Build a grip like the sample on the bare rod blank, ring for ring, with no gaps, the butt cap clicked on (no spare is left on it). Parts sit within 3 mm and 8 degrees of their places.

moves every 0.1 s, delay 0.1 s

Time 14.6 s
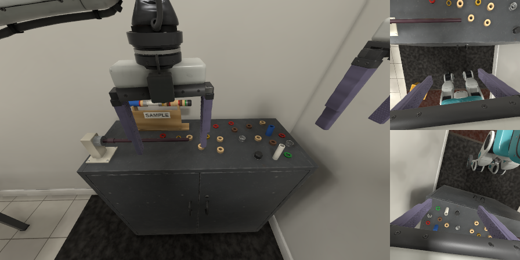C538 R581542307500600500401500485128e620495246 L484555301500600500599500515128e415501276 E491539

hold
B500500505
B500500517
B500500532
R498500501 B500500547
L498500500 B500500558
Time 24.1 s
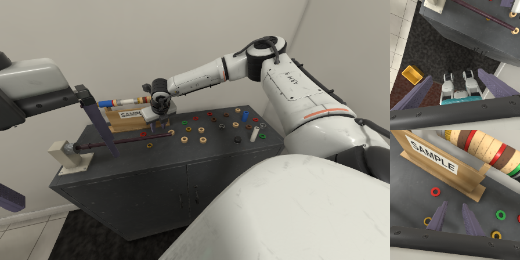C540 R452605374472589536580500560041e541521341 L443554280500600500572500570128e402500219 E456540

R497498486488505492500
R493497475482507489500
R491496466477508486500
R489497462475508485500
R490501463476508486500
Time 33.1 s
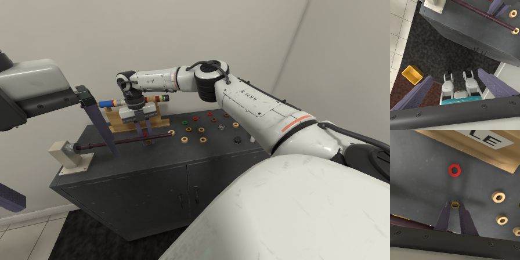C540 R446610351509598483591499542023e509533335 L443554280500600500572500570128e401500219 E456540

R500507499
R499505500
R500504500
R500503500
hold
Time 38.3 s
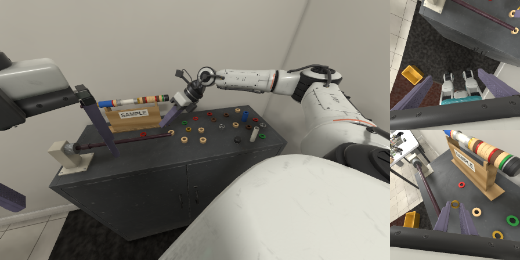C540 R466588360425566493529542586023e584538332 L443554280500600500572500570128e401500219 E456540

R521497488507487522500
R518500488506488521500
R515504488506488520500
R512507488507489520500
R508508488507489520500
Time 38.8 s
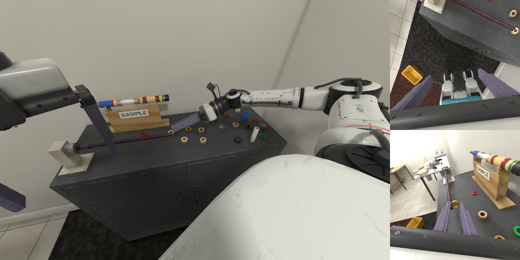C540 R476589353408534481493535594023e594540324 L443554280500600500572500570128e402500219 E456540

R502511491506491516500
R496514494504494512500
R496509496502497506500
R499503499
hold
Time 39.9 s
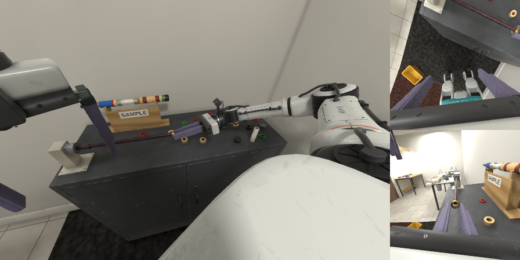C540 R474594350406519473478526594023e589544328 L443554280500600500572500570128e402500219 E456540

R489500497
R485501496
R488502496
R490502497
hold
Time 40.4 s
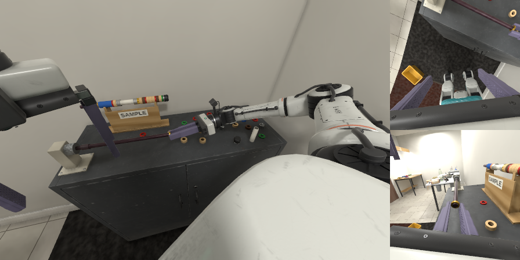C540 R470593349405518474479526594023e587545329 L443554280500600500572500570128e401500219 E456540

hold
R500500500500500500500
hold
hold
L500500500
R501500500500500500518
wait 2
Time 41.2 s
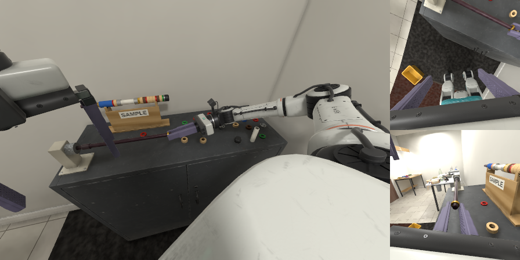C540 R469593349405518473479526594023e587545329 L443554280500600500572500570128e402500219 E456540

hold
R501500501500500500505
R509498505501501498500
R521496510501504495500
R536494517501506492500
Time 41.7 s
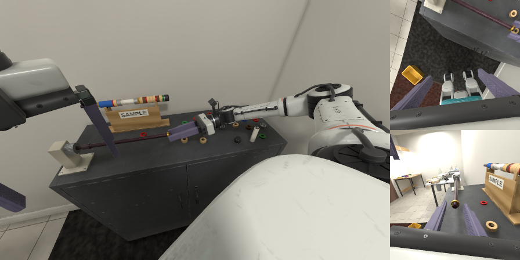C540 R472593350405521475481526595046e591543327 L443554280500600500572500570128e402500219 E456540

R547494524502508489500
R552495528502509488500
R553496530502508488500
R553498531502508488500
R553499531502509488500
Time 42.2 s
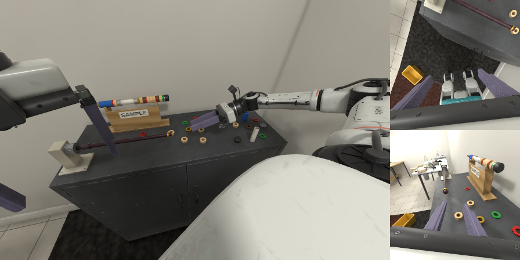C540 R499590365409541491501524597046e604536314 L443554280500600500572500570128e402500219 E456540

R553500531502509488500
R554500531502508488500e508496489
R554500531502508488500
R554501532502509488500
R553503532502509487500
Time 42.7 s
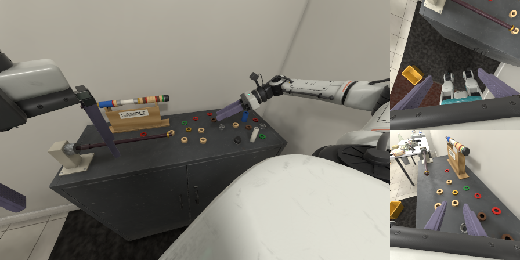C540 R529590382421560507522518596046e608533308 L443554280500600500572500570128e401500219 E456540

R553503533502509487500
R554504533503510486500
R554506532503511485500
R544508526503510486500
R529510518502508489500
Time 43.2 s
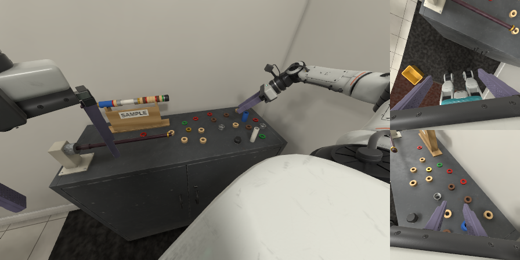C540 R559592399442578523543505590046e607531310 L443554280500600500572500570128e401500219 E456540

R515507510501505493500
hold
hold
hold
hold
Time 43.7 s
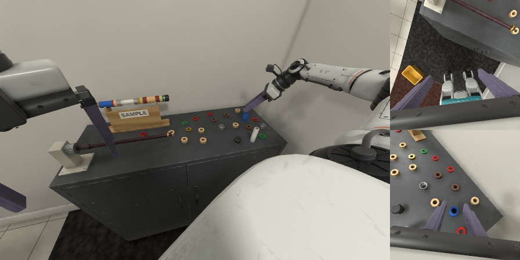C540 R565594403450582528548500587046e607531310 L443554280500600500572500570128e402500219 E456540

hold
R499501500
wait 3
R500512499
R501525499
R501529500
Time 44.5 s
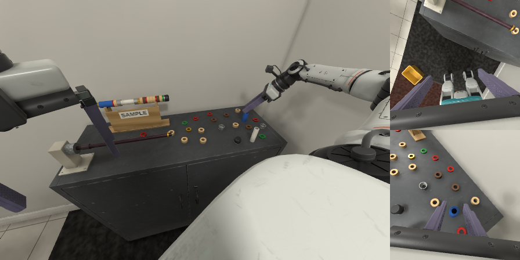C540 R564598403450582527548500588046e606531311 L443554280500600500572500570128e402500219 E456540

R501527501
R500519500
R499511500500500500460
R500505500500500500460
R501502500500500500460
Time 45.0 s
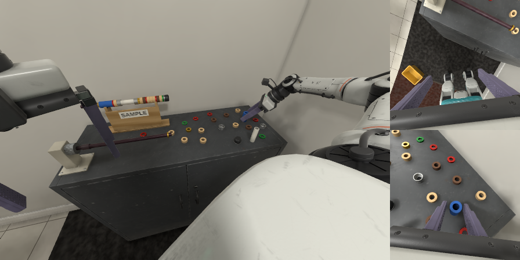C540 R565609403450582527548500588046e605533313 L443554280500600500572500570128e402500219 E456540

hold
R500500500500500500460
R500500500500500500490
R500500500500500500490
R500500500500500500490
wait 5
R495490497495505500500e502501497
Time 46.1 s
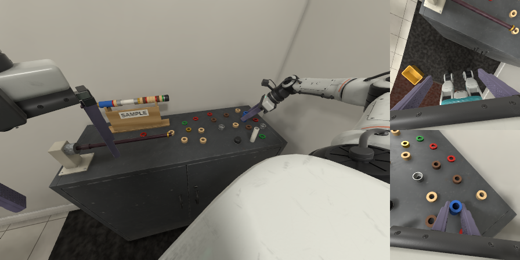C540 R565609403450582527548500588028e605533313 L443554280500600500572500570128e402500219 E456540

R489481493489511501500
R478478486482518503500
R468480479475523504500
R461483475472525504500
R457487473472526504500
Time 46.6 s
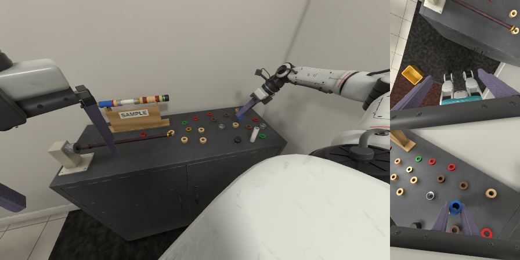C540 R551599394453587513574531559028e604532314 L443554280500600500572500570128e402500219 E456540

R454489472472527504500
R453490471471527504500
R452493470471526504500
R451494470472526505500
R450495470472527505500
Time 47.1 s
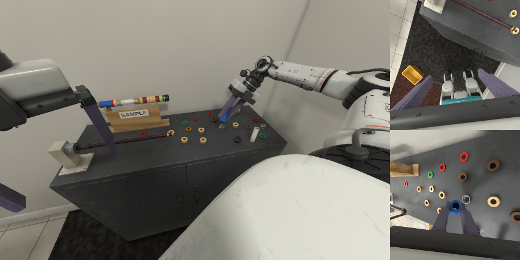C540 R525594378447585492585552493028e599535319 L443554280500600500572500570128e402500219 E456540

R451495470471527504500
R451497470471527504500
R451498471472527504500
R453499471472526504500
R455500473472526505500
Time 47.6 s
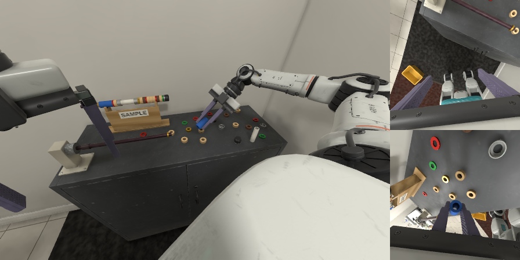C540 R498592361433572479561536429028e596538323 L443554280500600500572500570128e402500219 E456540

R457502476472527505500
R461504478473526504500
R471504485479520503500
R483505492487513502500
R493503497494507501500
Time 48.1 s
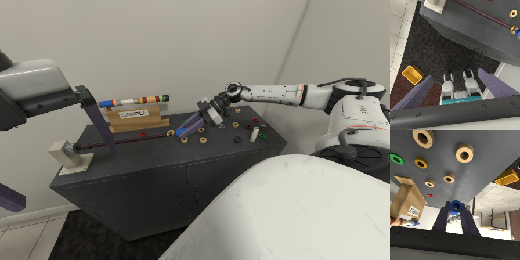C540 R480594351421558481524502403028e595540324 L443554280500600500572500570128e402500219 E456540

R498501499
hold
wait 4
R500499501
hold
hold
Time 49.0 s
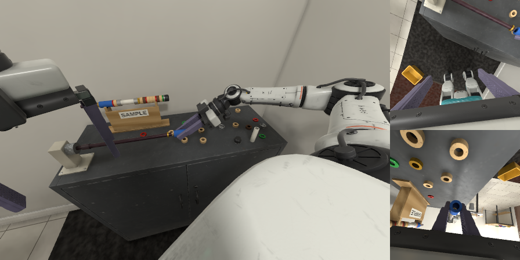C540 R479594351420558482522501402028e595540324 L443554280500600500572500570128e402500219 E456540

hold
R497500499
R494501498
R493500498
R492500498
R486500497
